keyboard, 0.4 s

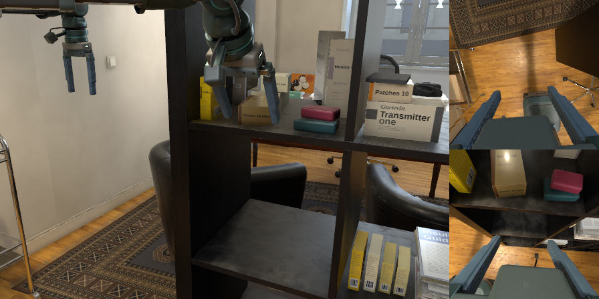R 46 149 660, 24 84 49, 90 0 -44, 80. L -429 188 1152, 0 100 0, 88 0 -48, 80. Camera 1308, 0 31 95, 100 0 0

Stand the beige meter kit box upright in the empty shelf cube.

R> d31 r46 w23 i15 q1 l7
